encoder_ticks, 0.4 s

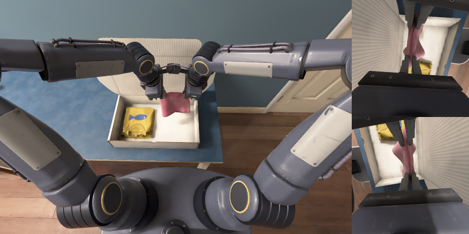R joints 7 30 41 109 -44 49 -32, 440 -39 216, 21 21 -95, 98 -4 20, 8. L joints 4 27 34 110 -38 45 -39, 440 51 216, 21 -22 -95, -98 -2 -21, 8. Torso joints 521. Base. Head 0 60. Camera 39 0 737, 49 0 -87, 0 -100 0
2126,2394,2517,3291,1542,2602,1689,8,2094,2358,2438,3300,1610,2565,1602,8,521,0,0,2048,2048,2733

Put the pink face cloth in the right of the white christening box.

2050,2383,2408,3385,1335,2444,1881,5,2019,2349,2326,3396,1408,2389,1777,4,521,0,0,2048,2047,2733
